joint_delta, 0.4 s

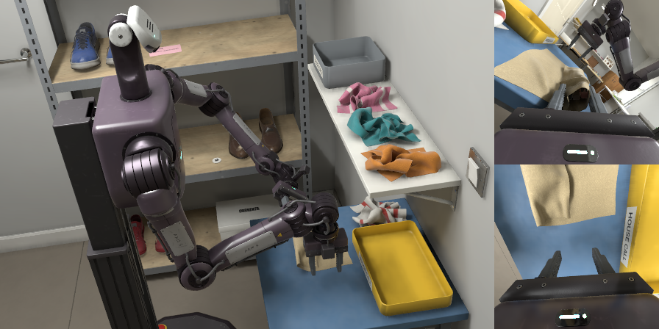R joints 9 4 -9 101 16 -109 84, 483 -208 61, 1 0 -100, 100 -3 1, 60. L joints 46 41 -101 66 16 65 -87, 448 69 33, -2 -100 -1, -77 1 64, 42. Torso joints 763. Base. Camera 240 -1318 1207, 4 82 -57, 99 -12 -9

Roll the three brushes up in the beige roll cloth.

L492505539505435505616494 B500500500
